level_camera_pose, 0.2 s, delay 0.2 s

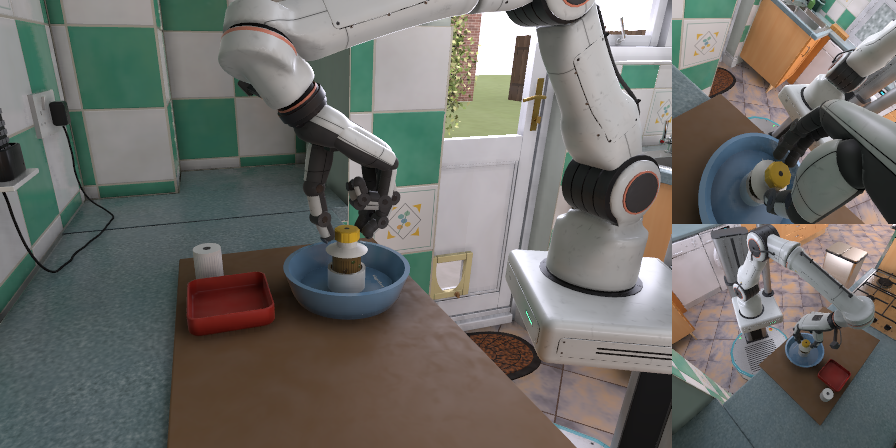R 17 248 642, -2 100 1, 89 1 45, 43, tips 21 34 177, 34 99 178, 9 99 178, -14 57 94, -30 55 84. Base. Camera 375, 0 36 93, 100 0 0
R504562410498600501589501545043t500500500i500500500m500500500r500500500l500500500 B500500500

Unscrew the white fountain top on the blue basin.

R504562411500600501599500483028t500505500i500491500m500491500
